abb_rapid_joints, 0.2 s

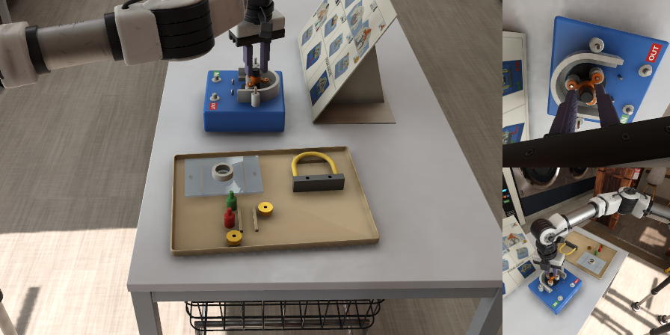R joints 6 96 -100 72 -81 82 -38, 787 302 118, 0 0 -100, -98 -21 0, 26. Torso joints 594. Base. Camera 534 -769 750, 17 75 -64, 98 -22 0
MoveAbsJ [6.4,95.6,-99.8,71.6,-81.4,82.4,-37.9], vmax, fine, tool0;
g_MoveTo 25.9;
Set_torso [594.0];
Set_base [0.0,0.0,0.0];

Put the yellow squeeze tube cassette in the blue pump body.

MoveAbsJ [6.8,95.9,-99.6,71.9,-81.2,82.8,-39.0], vmax, fine, tool0;
Set_base [-0.2,-0.2,0.0];
